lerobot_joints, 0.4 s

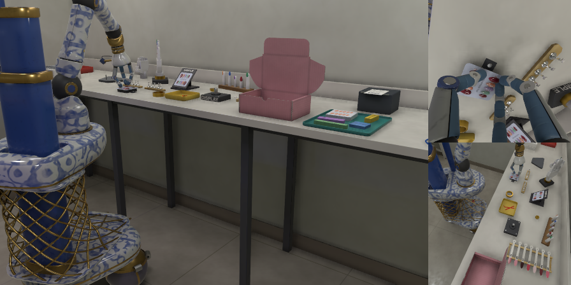R joints 38 16 44 108 -21 52 39, 510 -24 838, 18 -8 -98, 90 -39 20, 18, tips 0 -35 146, 7 4 147, -7 4 147. Torso joints 332. Base. Camera -1297 -922 1153, 92 24 -30, 24 -97 -1
{"j1.pos": 38.2, "j2.pos": 15.7, "j3.pos": 44.1, "j4.pos": 108.0, "j5.pos": -20.9, "j6.pos": 51.9, "j7.pos": 39.3, "grip.pos": 13, "thumb_x.pos": 0.0, "thumb_y.pos": -34.7, "thumb_z.pos": 145.6, "index_x.pos": 7.1, "index_y.pos": 4.1, "index_z.pos": 146.8, "middle_x.pos": -7.5, "middle_y.pos": 4.5, "middle_z.pos": 146.6, "t1.pos": 331.6, "forward.pos": 0.0, "left.pos": 0.0, "turn_left.pos": 0.0}

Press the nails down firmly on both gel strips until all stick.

{"j1.pos": 38.2, "j2.pos": 16.0, "j3.pos": 44.0, "j4.pos": 106.6, "j5.pos": -20.8, "j6.pos": 52.9, "j7.pos": 38.7, "grip.pos": 12, "thumb_x.pos": 0.0, "thumb_y.pos": -35.4, "thumb_z.pos": 146.8, "index_x.pos": 6.6, "index_y.pos": 4.1, "index_z.pos": 146.6, "middle_x.pos": -7.3, "middle_y.pos": 4.2, "middle_z.pos": 146.5, "t1.pos": 331.6, "forward.pos": 0.0, "left.pos": 0.0, "turn_left.pos": 0.0}
